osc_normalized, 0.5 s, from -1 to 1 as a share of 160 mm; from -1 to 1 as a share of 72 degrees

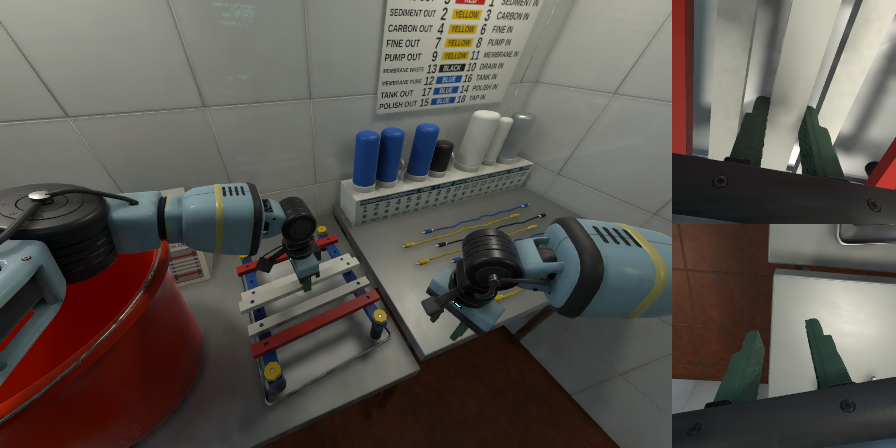R 404 -230 149, 0 0 -100, 79 61 0, 36. L 528 82 126, 0 0 -100, 89 45 0, 25. Base. Head 0 40. Camera 180 0 614, 77 0 -64, 0 -100 0

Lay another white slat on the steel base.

[0.000, 0.000, 0.000, 0.000, 0.000, 0.000, 0.34, 0.003, -0.017, -0.048, 0.001, 0.002, -0.005, 0.68, 0.000, 0.000, 0.000, 0.000, 0.000]
